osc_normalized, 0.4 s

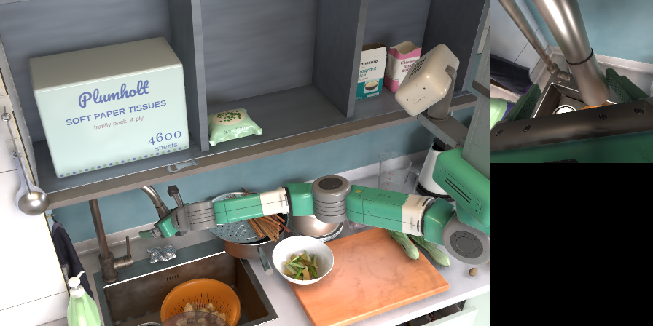R 557 618 275, 70 41 -58, 50 -87 0, 110. Camera -636 808 1387, 74 -29 -60, -37 -93 -1

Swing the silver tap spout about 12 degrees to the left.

[-0.125, 0.076, -0.001, 0.000, 0.000, 0.000, -1.00]
